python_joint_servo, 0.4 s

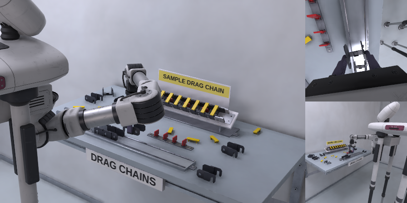R joints 56 106 -85 117 -74 87 132, 667 32 932, 0 -1 -100, -95 -33 0, 53. Torso joints 581. Base. Camera -379 -1183 1674, 64 68 -37, 74 -67 4
arm.servo_j([0.973, 1.855, -1.485, 2.037, -1.286, 1.524, 2.308])
arm.gripper.move(0.053)
torso.move(0.581)
base.move(0.000, 0.000, 0.000)

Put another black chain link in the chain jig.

arm.servo_j([0.891, 1.891, -1.491, 2.087, -1.261, 1.484, 2.559])
arm.gripper.move(0.042)
